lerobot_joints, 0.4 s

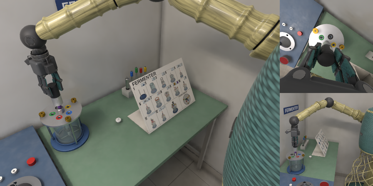R joints 112 3 47 63 -49 -68 44, 911 68 320, 0 0 -100, -2 -100 0, 42. Torso joints 750. Base. Camera 208 408 784, 46 -66 -59, -83 -56 -2
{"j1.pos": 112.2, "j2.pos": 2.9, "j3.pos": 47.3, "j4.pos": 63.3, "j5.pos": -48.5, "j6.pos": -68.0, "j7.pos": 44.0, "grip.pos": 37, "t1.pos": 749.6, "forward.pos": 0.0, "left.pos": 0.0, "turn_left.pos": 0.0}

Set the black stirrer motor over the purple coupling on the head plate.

{"j1.pos": 110.2, "j2.pos": 2.9, "j3.pos": 47.2, "j4.pos": 63.5, "j5.pos": -50.1, "j6.pos": -66.2, "j7.pos": 44.8, "grip.pos": 29, "t1.pos": 749.7, "forward.pos": -0.1, "left.pos": 0.0, "turn_left.pos": 0.0}
